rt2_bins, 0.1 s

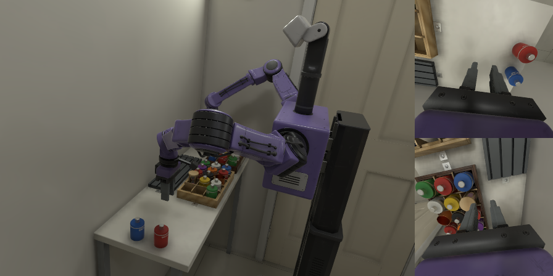R 501 -340 124, 0 0 -100, 100 3 0, 30. L 441 245 111, 0 -1 -100, -3 100 -1, 30. Base. Camera 38 1037 677, 31 -88 -36, -93 -36 9

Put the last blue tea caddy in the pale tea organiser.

0 128 128 128 128 128 128 174 135 145 126 128 128 128 174 128 128 128
